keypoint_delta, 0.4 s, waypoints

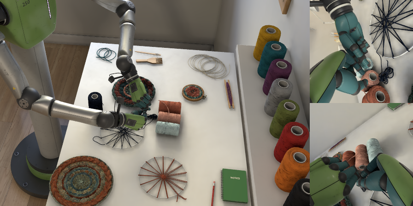R 8 1335 1194, 31 38 87, 88 23 -41, 0, tips 12 41 126, 17 48 125, 6 45 63, -10 43 56, -22 42 51. L 28 1325 1217, 66 75 -3, 5 0 100, 3, tips 15 -33 124, 16 -60 125, 6 -43 73, -10 -40 63, -22 -40 56. Camera 1408, 3 73 68, 100 -4 0

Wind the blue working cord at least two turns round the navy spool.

R500500500496499502504501498t503503499i499502501m500499502r500499501l501500500 L499496501501500507501500494t500504500i499496500m500500500r500500503l500500503
